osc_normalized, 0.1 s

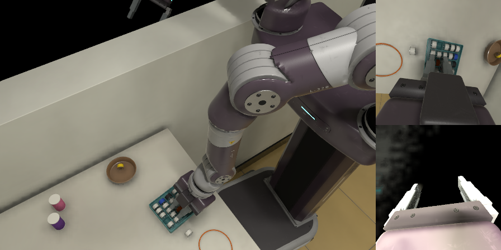R 306 -543 213, 64 23 -73, 62 -71 32, 94. L 442 42 40, 41 -9 -91, 25 -95 20, 20. Camera 563 338 856, -26 -54 -80, -90 43 1

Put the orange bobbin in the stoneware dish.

[0.000, 0.000, 0.000, 0.000, 0.000, 0.000, -1.00, -0.002, 0.001, -0.006, 0.000, 0.000, 0.000, 0.58]
